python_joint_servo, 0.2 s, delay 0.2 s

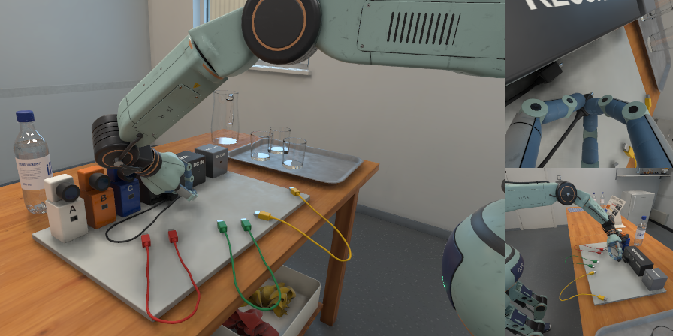R joints -18 75 50 126 -74 10, 624 21 58, 8 -77 -64, -82 -41 40, 6, tips 0 -14 145, 3 2 141, -12 9 146. Torso joints 291. Base. Camera 95 548 389, 52 -78 -34, -82 -56 5
arm.servo_j([-0.321, 1.308, 0.868, 2.203, -1.296, 0.173])
arm.gripper.move(0.006)
arm.move_thumb(0.000, -0.014, 0.145)
arm.move_index(0.003, 0.002, 0.141)
arm.move_middle(-0.012, 0.009, 0.146)
torso.move(0.291)
base.move(0.000, 0.000, 0.000)

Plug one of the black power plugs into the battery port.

arm.servo_j([-0.316, 1.206, 1.058, 2.131, -1.207, 0.220])
arm.gripper.move(0.000)
arm.move_thumb(0.000, 0.004, 0.135)
arm.move_index(-0.004, -0.003, 0.136)
arm.move_middle(0.008, -0.011, 0.129)
